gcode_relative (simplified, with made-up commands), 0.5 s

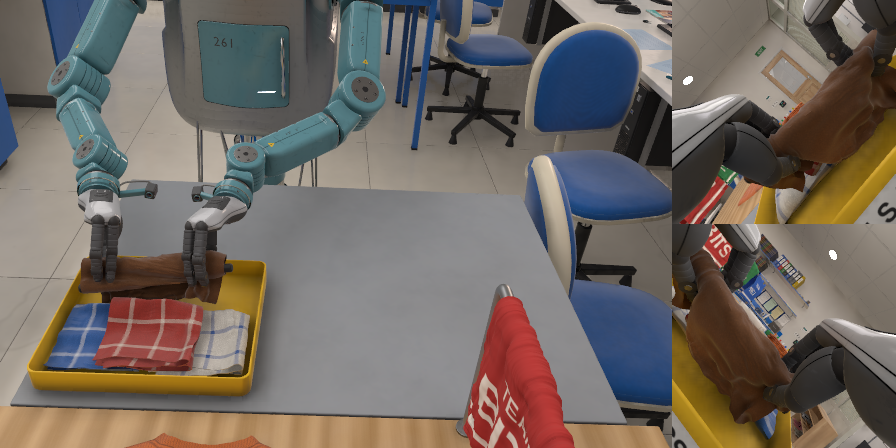R 748 -105 73, 63 10 -77, 71 33 62, 6, tips 16 28 125, 21 52 126, 4 46 124. L 737 35 67, 63 -2 -77, -76 19 -63, 0, tips 16 -37 123, 21 -54 125, 4 -47 123. Base. Camera 1469 264 685, -83 -3 -56, -6 100 5

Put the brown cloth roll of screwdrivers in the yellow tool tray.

T1 G91 G1 X-8.9 Y-0.3 Z-10.5 A-2.0 B3.5 C-0.2 S0.2
T2 G91 G1 X-9.4 Y-0.7 Z-15.2 A-2.3 B3.2 C-0.3 S0.0
